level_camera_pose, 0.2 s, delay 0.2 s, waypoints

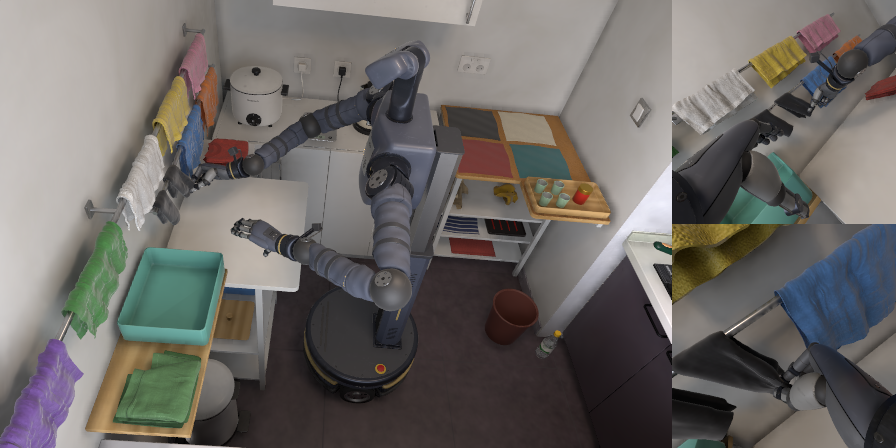R -381 1146 1200, -62 40 -67, -73 0 68, 0, tips 15 39 125, 17 52 126, 7 45 63, -10 43 56, -22 42 51. L -146 1112 960, -49 82 30, 70 57 -43, 96, tips 15 12 123, 21 -106 124, 4 -106 125, -13 -107 122, -28 -103 103. Base. Camera 1370, 7 73 68, 100 -9 0
R405786550438540433427500568000t500500500i500500500m500500500r500500500l500500500 L463778490451582530570557457096t500500500i500500500m500500500r500500500l500500500 B500500500

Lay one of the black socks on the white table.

R416786554435556449437499578000t503529487i505473486m500499501r499500500 L463778490451582530570558458096t500499500l500499499
